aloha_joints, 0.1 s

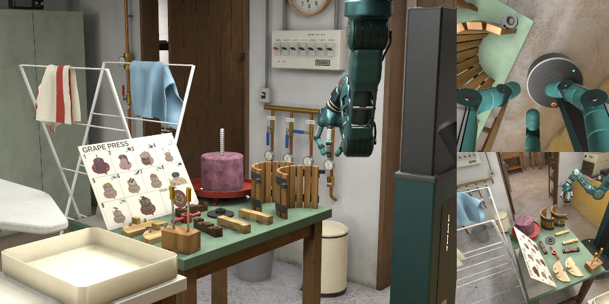R joints 56 13 119 30 -101 146, 330 -283 227, 1 0 -100, -99 14 -1, 36, tips 0 -27 152, 23 13 153, -23 13 152. Torso joints 777. Base. Camera -695 1673 621, 59 -79 -18, -80 -60 0
[0.983, 0.227, 2.080, 0.516, -1.768, 2.543, 0.24, 0.000, -0.027, 0.152, 0.023, 0.013, 0.153, -0.023, 0.013, 0.152, 0.777, 0.000, 0.000, 0.000]

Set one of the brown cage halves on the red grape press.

[0.982, 0.227, 2.081, 0.515, -1.769, 2.544, 0.25, 0.000, -0.027, 0.152, 0.024, 0.013, 0.153, -0.024, 0.014, 0.153, 0.777, 0.049, 0.000, 0.007]
